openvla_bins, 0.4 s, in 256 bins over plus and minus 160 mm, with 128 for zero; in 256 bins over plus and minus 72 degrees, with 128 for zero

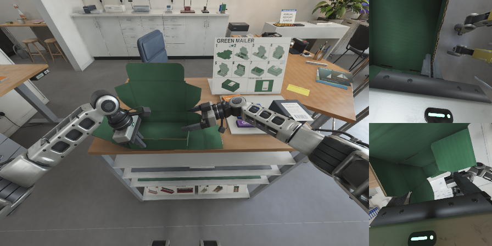R 5 -13 550, -94 24 24, -5 61 -79, 110. L -162 81 510, 28 66 70, 0 73 -69, 3. Base. Head 0 47. Camera 1328, 0 -68 -73

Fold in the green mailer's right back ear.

128 132 130 128 128 128 255 128 128 128 128 128 128 0 128 128 128 128 128
